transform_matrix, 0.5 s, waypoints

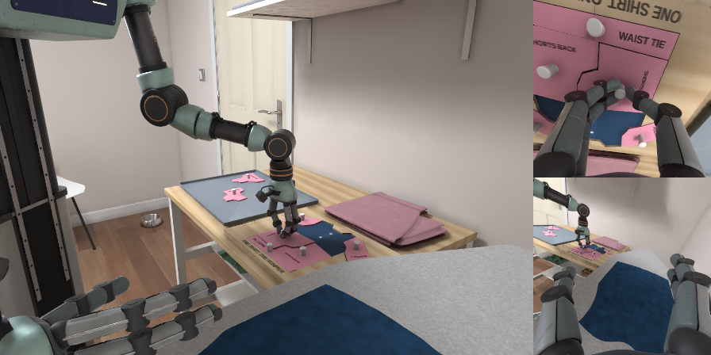R 427 -309 254, 42 90 -7, 87 -39 29, 126, tips 0 -75 146, 12 74 147, -12 74 147. L 426 286 40, 2 1 -100, -81 58 -1, 6, tips 0 12 145, 12 -10 146, -12 -11 147. Base. Camera 606 -556 457, -24 92 -30, 97 25 -1
right matrix: -0.236 0.875 0.423 0.427 0.184 -0.388 0.903 -0.309 0.954 0.291 -0.070 0.254; gripper: 0.126; thumb: 0.000 -0.075 0.146; index: 0.012 0.074 0.147; middle: -0.012 0.074 0.147
left matrix: -0.584 -0.812 0.024 0.426 -0.812 0.584 0.009 0.286 -0.021 -0.014 -1.000 0.040; gripper: 0.006; thumb: 0.000 0.012 0.145; index: 0.012 -0.010 0.146; middle: -0.012 -0.011 0.147
base: 0.000 0.000 0.000

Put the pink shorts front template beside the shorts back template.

left matrix: -0.584 -0.812 0.023 0.425 -0.812 0.584 0.008 0.285 -0.020 -0.014 -1.000 0.036; gripper: 0.008; thumb: 0.000 0.014 0.145; index: 0.012 -0.011 0.147; middle: -0.012 -0.013 0.147
